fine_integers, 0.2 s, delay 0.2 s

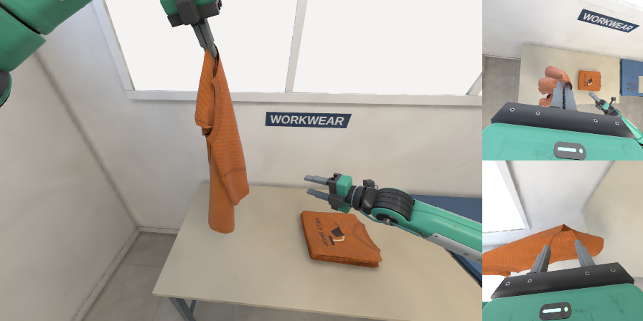R 554 -256 505, 73 62 -30, -12 -32 -94, 50. L 647 58 890, 45 -25 -86, -23 -96 16, 2. Base. Head -2 33. Camera 145 -5 884, 83 -2 -55, -3 -100 0
55394,-25606,50517,-18198,6642,-6982,5033,64681,5791,89045,28241,-2694,7165,249,0,0,0,-307,5807

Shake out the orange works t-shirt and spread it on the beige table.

54675,-23960,46800,-16520,9217,-4935,5033,64766,5847,89489,27888,1759,6228,5,0,0,0,-307,5810
